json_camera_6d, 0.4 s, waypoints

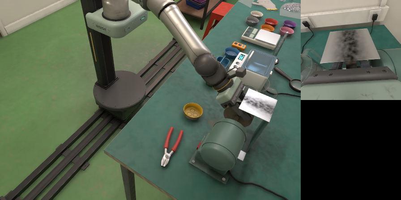R 342 41 762, 69 72 10, -56 62 -56, 46. Camera 742, 3 -66 -75
{"arm": {"position": [0.342, 0.041, 0.762], "rotation": [0.463, -0.328, -0.823, -0.556, 0.615, -0.558], "gripper": 0.046}}

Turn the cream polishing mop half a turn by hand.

{"arm": {"position": [0.341, 0.041, 0.761], "rotation": [0.461, -0.331, -0.823, -0.558, 0.614, -0.559], "gripper": 0.024}}
